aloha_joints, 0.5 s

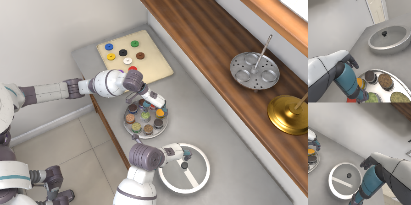R joints 88 58 -39 119 -122 93 -135, 707 -295 271, 0 0 -100, 100 0 0, 119, tips 21 -14 152, 30 130 154, 6 130 155. L joints 75 22 -34 102 43 -87 7, 789 37 114, 1 0 -100, -81 59 -1, 60, tips 22 -3 153, 22 -112 155, 8 -54 93. Torso joints 405. Base. Camera 490 -639 1353, 21 50 -84, 92 -40 0
[1.305, 0.388, -0.599, 1.776, 0.745, -1.513, 0.124, 0.50, 0.022, -0.003, 0.153, 0.022, -0.112, 0.155, 0.008, -0.054, 0.093, 1.541, 1.011, -0.680, 2.075, -2.134, 1.626, -2.362, 1.00, 0.021, -0.014, 0.152, 0.030, 0.130, 0.154, 0.006, 0.130, 0.155, 0.405, 0.000, 0.000, 0.000]

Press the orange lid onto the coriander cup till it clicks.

[1.217, 0.562, -0.451, 1.844, 0.732, -1.504, 0.203, 0.27, 0.024, -0.022, 0.135, 0.024, -0.093, 0.137, 0.008, -0.054, 0.093, 1.542, 1.010, -0.681, 2.076, -2.135, 1.627, -2.362, 1.00, 0.021, -0.014, 0.152, 0.030, 0.130, 0.154, 0.006, 0.130, 0.155, 0.405, 0.000, 0.000, 0.000]
